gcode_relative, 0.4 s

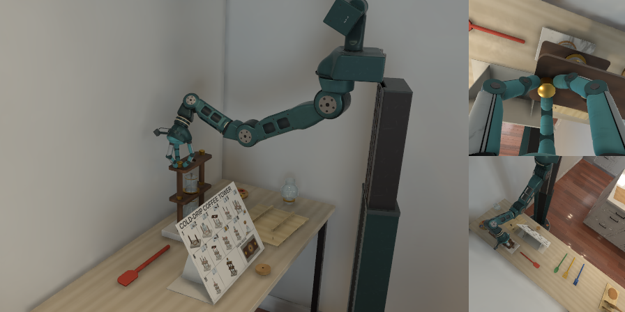R 643 -114 330, 0 -1 -100, -53 -85 1, 23, tips 0 -20 150, 17 10 150, -17 10 151. Base. Camera 153 1765 1094, 13 -93 -35, -99 -16 3

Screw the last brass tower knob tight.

G91 G1 X0.4 Y-0.2 Z-0.1 A-0.1 B-0.1 C0.5 S3.6
M100 (thumb) 0.0 20.5 -11.0
M100 (index) -28.5 -15.7 -20.3
M100 (middle) 28.2 -17.1 -20.7
